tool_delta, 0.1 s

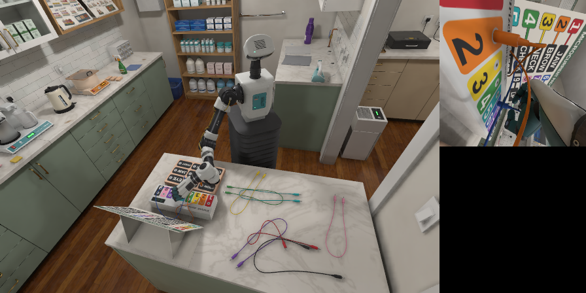R -330 922 654, -84 48 25, -28 0 -96, 5, tips 18 32 107, 18 62 108, 7 43 74, -10 40 66, -22 40 59. Base. Camera 1898, -6 68 73, 100 9 0

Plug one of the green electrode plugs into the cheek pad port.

R486501460499501497499t500500499i500500500m500500500r500500501l500500500 B500500500
